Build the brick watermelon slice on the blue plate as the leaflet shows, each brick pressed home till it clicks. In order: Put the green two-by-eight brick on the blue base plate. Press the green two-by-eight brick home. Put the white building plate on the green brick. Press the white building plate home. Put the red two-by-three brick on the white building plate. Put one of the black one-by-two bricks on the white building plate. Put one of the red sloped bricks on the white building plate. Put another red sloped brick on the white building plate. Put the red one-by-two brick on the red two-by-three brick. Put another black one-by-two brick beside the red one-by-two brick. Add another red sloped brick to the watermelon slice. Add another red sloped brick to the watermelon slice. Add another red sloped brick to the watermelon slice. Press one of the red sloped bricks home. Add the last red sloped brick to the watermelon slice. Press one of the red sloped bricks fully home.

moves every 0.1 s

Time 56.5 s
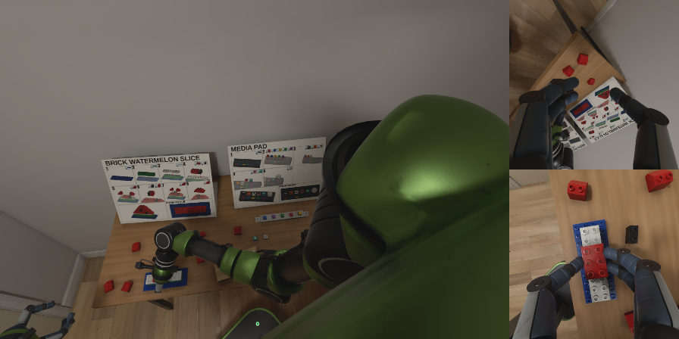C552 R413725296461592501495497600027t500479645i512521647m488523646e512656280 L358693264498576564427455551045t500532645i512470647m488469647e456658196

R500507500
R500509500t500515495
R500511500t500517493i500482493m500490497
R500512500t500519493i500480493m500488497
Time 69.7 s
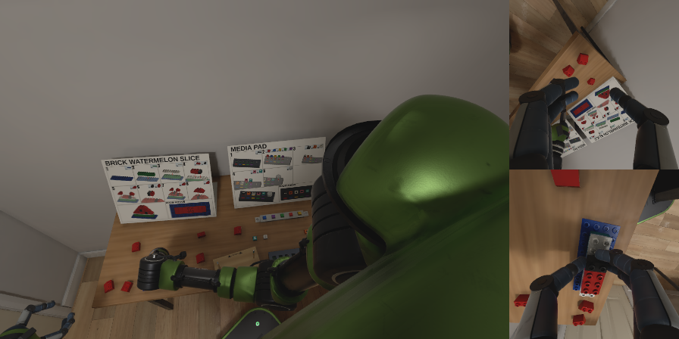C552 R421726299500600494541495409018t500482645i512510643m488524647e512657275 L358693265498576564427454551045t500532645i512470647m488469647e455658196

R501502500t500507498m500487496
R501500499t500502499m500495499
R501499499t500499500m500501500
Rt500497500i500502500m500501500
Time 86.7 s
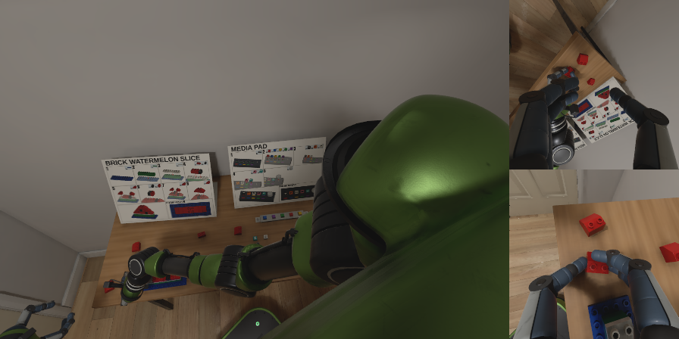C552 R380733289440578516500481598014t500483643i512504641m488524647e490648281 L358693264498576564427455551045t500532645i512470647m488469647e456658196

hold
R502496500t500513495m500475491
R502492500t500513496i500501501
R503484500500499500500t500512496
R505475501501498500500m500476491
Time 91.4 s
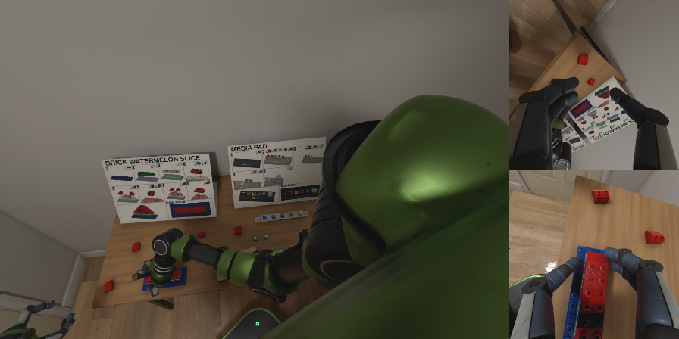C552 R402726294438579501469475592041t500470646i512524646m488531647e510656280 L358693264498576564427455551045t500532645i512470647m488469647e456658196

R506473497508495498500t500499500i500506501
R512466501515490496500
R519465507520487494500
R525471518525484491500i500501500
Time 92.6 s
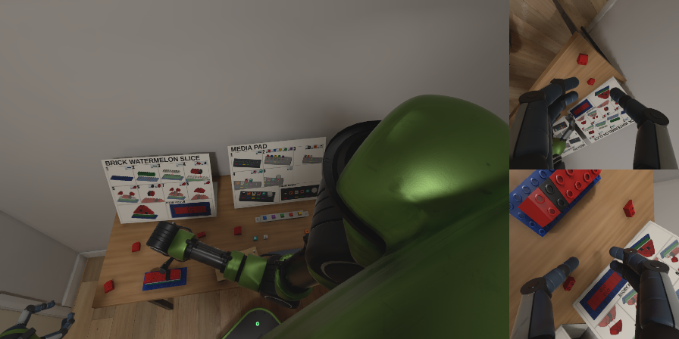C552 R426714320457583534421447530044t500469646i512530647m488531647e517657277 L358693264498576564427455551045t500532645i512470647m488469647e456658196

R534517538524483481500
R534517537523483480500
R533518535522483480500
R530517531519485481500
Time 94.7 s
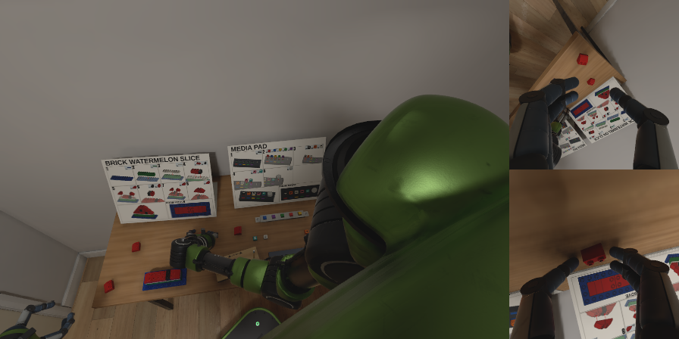C552 R443733339474578557404480483044t500469646i512530647m488531647e518657277 L358693264498576564427455551045t500532645i512470647m488469647e456658196

hold
hold
hold
Rt500508500i500491500m500491500
Rt500512500i500488500m500487500
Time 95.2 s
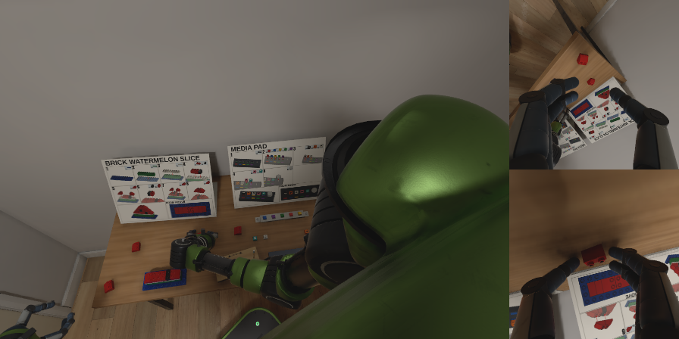C552 R443733339474578557404480483038t500472646i512527647m488527647e518657277 L358693264498576564427455551045t500532645i512470647m488469647e456658196

Rt500512500i500488500m500488500
Rt500506499i500495499m500495499
Rt500512495i500490496m500491496
Rt500519491i500483493m500487494
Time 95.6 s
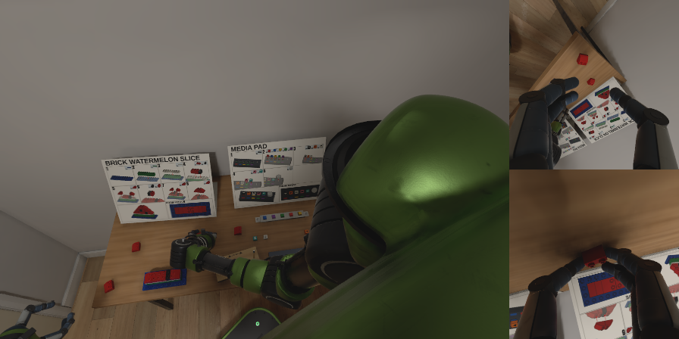C552 R443733339473578557404480483022t500480645i512523647m488516645e518657277 L358693264498576564427455551045t500532645i512470647m488469647e456658196

Rt500517492
Rt500516494i500480493m500492497
Rt500516494i500475491m500495499
hold
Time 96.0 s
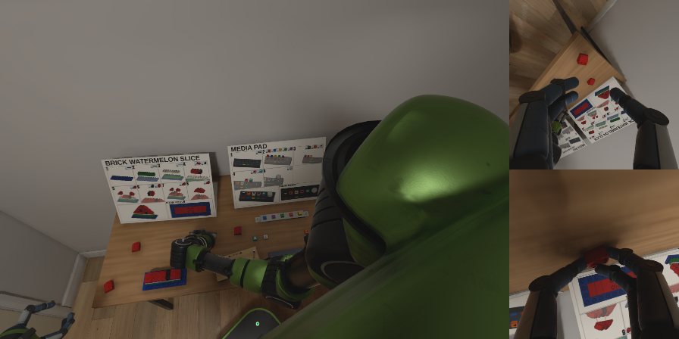C552 R443733339473578557404480483015t500483643i512524647m488507642e518657277 L358693264498576564427455551045t500532645i512470647m488469647e456658196

Ri500474491
hold
R501498500500499500500
R501494500
R500486498500496500500t500515495i500475491m500499500
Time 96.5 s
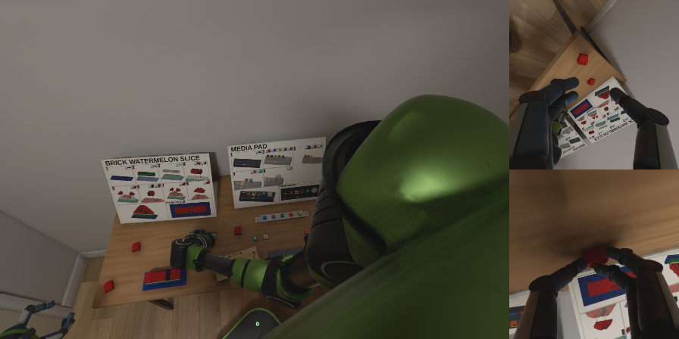C552 R443733339473578557404480482015t500483643i512524647m488507642e518657277 L358693264498576564427455551045t500532645i512470647m488469647e456658196

R498475495500492500500
R494466488500486500500
R489460480500479500500t500513495i500477492m500499500
R484461472501473500500t500512495i500481494m500501500
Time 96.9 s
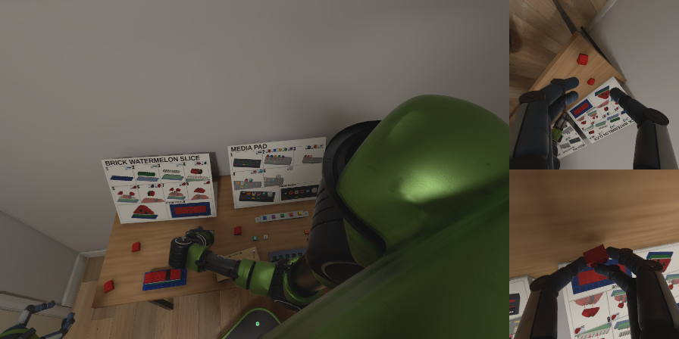C552 R441723336466578552407480470015t500483644i512524647m488507642e524658275 L358693264498576564427455551045t500532645i512470647m488469647e456658196

R480467466501469500500t500511496
R478475463501468500500i500480493
R477481462500467500500t500510496i500478492
R476486461500467501500
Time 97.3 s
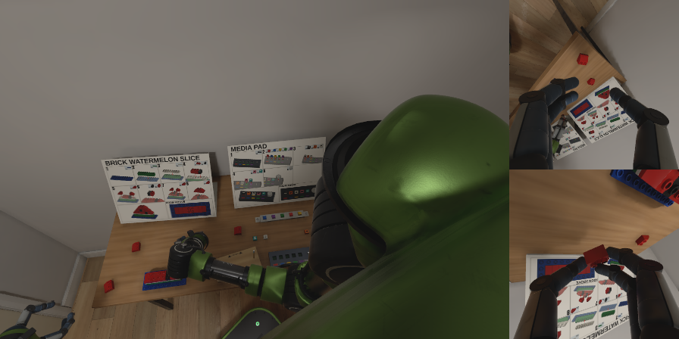C552 R433714324450578538423480439016t500483644i512524647m488507642e531658272 L358693264498576564427455551045t500532645i512470647m488469647e455658196

R476491461500467501500
R475495461500467501500t500511496
R475499461500467500500
R476503462500467500500t500513496i500477492m500499500
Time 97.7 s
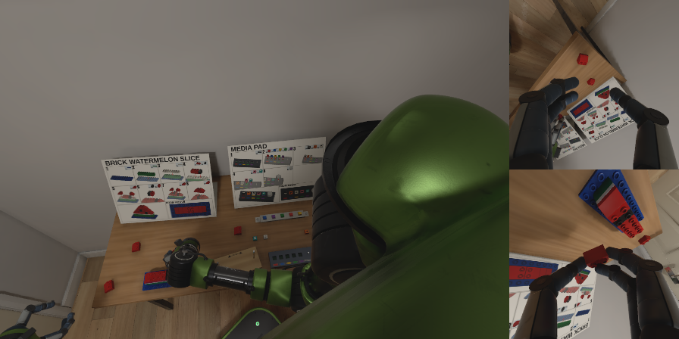C552 R424712311439578516452480415016t500482644i512524647m488507642e534658272 L358693264498576564427455551045t500532645i512470647m488469647e455658196

R477507464500468500500
R480511469500470501500
R484514476500475501500
R490515484499481501500t500512496i500481494m500501500
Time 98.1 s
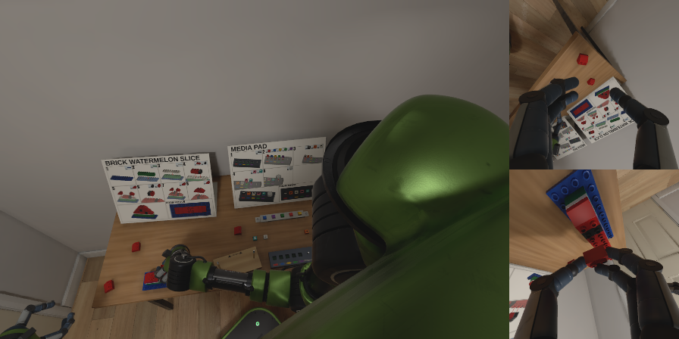C552 R417715300438578495484481403016t500482645i512524647m488507642e534658272 L358693264498576564427455551045t500532645i512470647m488469647e456658196

R495512491499488501500t500511496i500482494
Rt500510497
R501503499t500509497i500481494m500501501
R502501500500499500500i500480493
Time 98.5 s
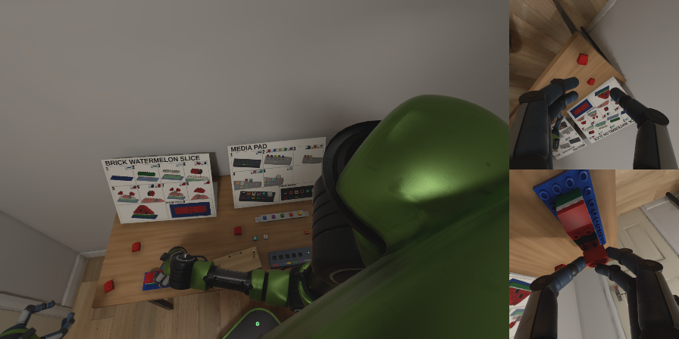C552 R415718297438578488494480402017t500482645i512524647m488508642e533658272 L358693264498576564427455551045t500532645i512470647m488469647e456658196

Rm500501501
hold
Rt500509497i500482494
hold
R501500502498501500500t500508497
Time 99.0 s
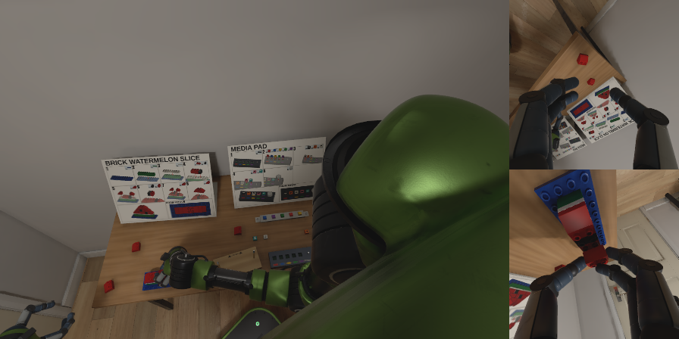C552 R416719298438578487495480402017t500482645i512524647m488508643e533658272 L358693264498576564427455551045t500532645i512470647m488469647e456658196

R501501503496501500500i500481494
R501502504496501500500
R501502502i500482494m500501500
R501502501
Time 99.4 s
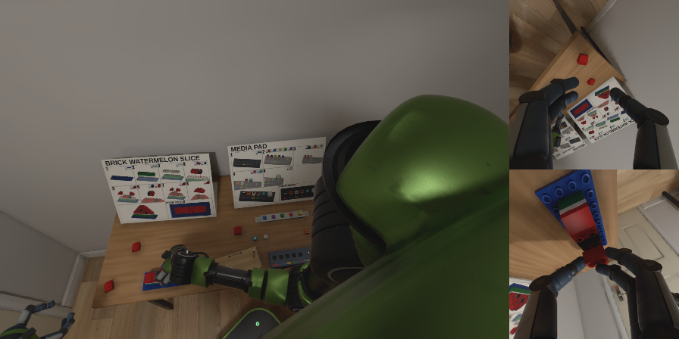C552 R416719299438577485494476403018t500481645i512523647m488509643e533658272 L358693264498576564427455551045t500532645i512470647m488469647e456658196

R501502500
hold
R501502499t500511497i500481494m500499500
R500503499m500498500
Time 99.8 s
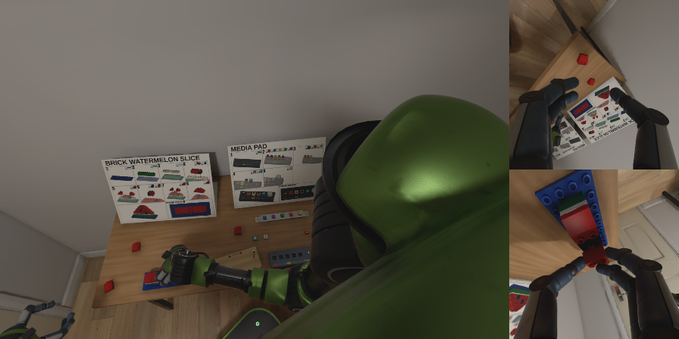C552 R416720299438577485493476403018t500481645i512523647m488509643e532658272 L358693264498576564427455551045t500532645i512470647m488469647e456658196

R500505499
R500507499
R500507499t500510497i500484495m500501500
R500506499t500509497
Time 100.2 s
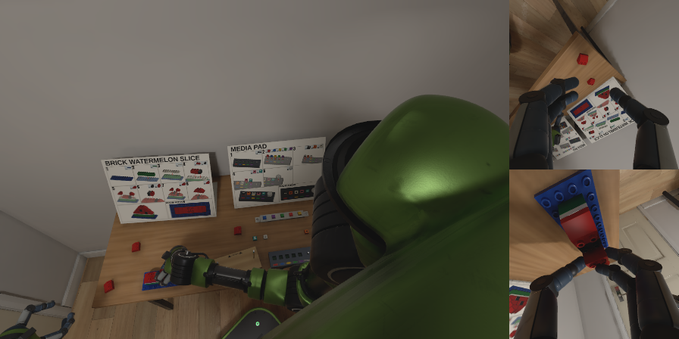C552 R415721299438577485494476403017t500482645i512523647m488508643e532658272 L358693265498576564427455551045t500532645i512470647m488469647e455658196

Rt500508498i500485496
Rt500507498
Ri500482494
Rt500508497
hold
Rt500509497
Rt500510497i500481494m500499500
R501503499t500505499i500490498
R501500499t500499500i500499500m500501500
Rt500498500i500501500m500502500
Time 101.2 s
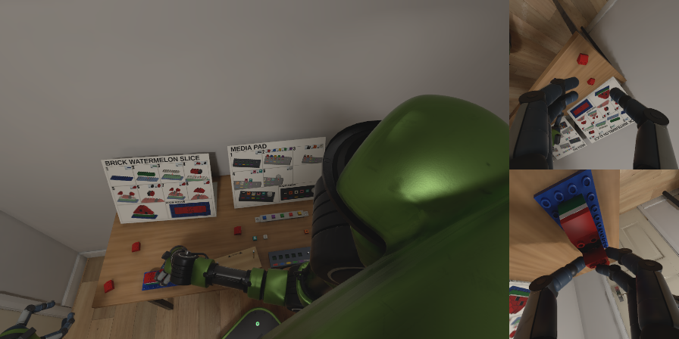C552 R415721299438577485494476403018t500481645i512523647m488508643e531658272 L358693265498576564427455551045t500532645i512470647m488469647e455658196

R500500499t500497500i500503500m500503500
Rt500497500i500504500m500505501
Rt500492500i500508500m500515502
R502497500t500492500i500506500m500520503
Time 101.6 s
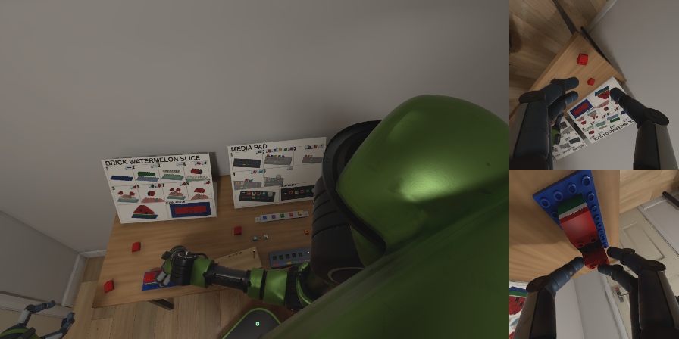C552 R415722298438577485493476403027t500476645i512528647m488514644e532658272 L358693264498576564427455551045t500532645i512470647m488469647e456658196

R503493500499501499500i500502500m500516503
R507487502499503498500i500499500m500508502
R515481506498506496500
R527478512497509495500
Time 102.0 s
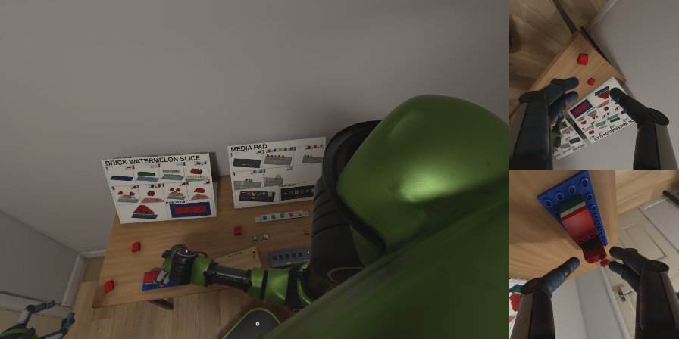C552 R417718299439578486490475404042t500470645i512530647m488529646e533658272 L358693264498576564427455551045t500532645i512470647m488469647e456658196

R540478520496511494500
R551482526496513493500
R557487531496514492500m500501500
R559492534497515492500
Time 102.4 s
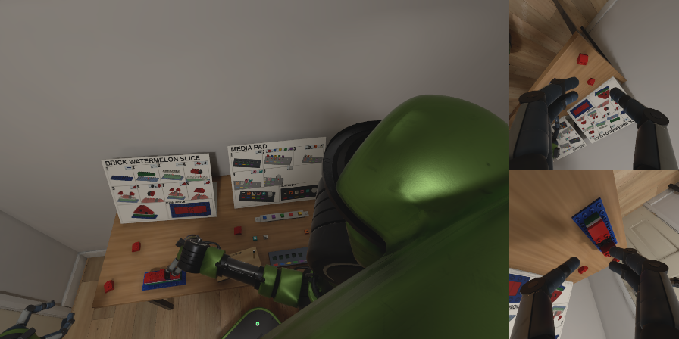C552 R432712307444582490475472407042t500470645i512530647m488529647e541658269 L358693264498576564427455551045t500532645i512470647m488469647e456658196

R560495536497515493500
R560498536498515493500
R560499536498515493500
R560501536499515493500
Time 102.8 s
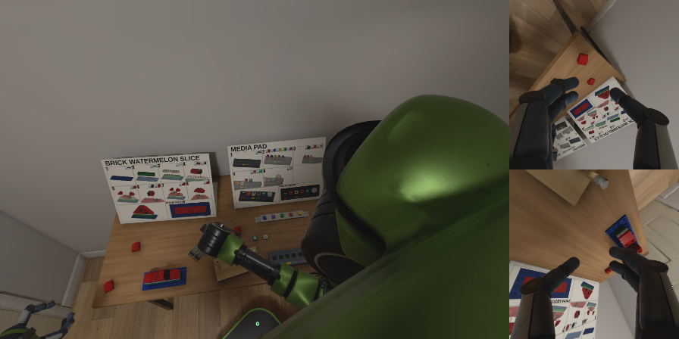C552 R451711319449586496458471414043t500470645i512530647m488529647e547657263 L358693264498576564427455551045t500532645i512470647m488469647e455658196

R560502536499515494500
R561502535500515494500
R561503535500515494500
R562503534501515494500
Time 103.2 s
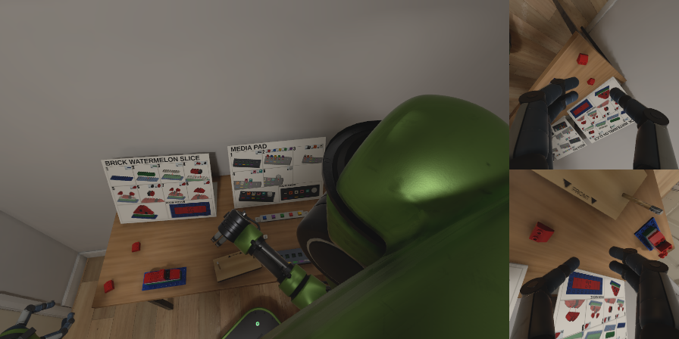C552 R471712331455589503442473423043t500470645i512530647m488529647e548655256 L358693264498576564427455551045t500532645i512470647m488469647e455658196

R562503534501515495500
R563504533502515495500
R563504533502515495500
R564504531502515495500
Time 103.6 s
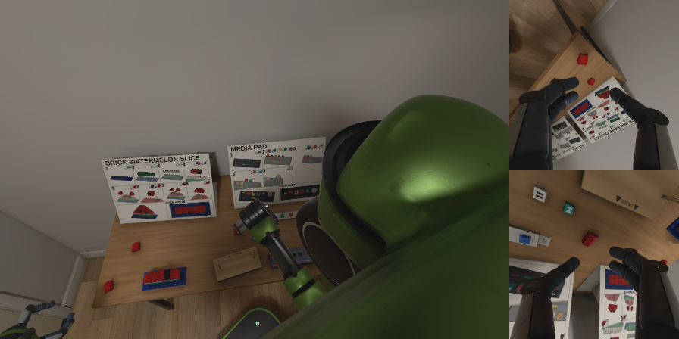C552 R491713342461591511429477434043t500470645i512530647m488529647e544655250 L358693264498576564427455551045t500532645i512470647m488469647e455658196

R564504531503516496500
R564504530503516496500
R565505529503516496500
R566504528503515496500
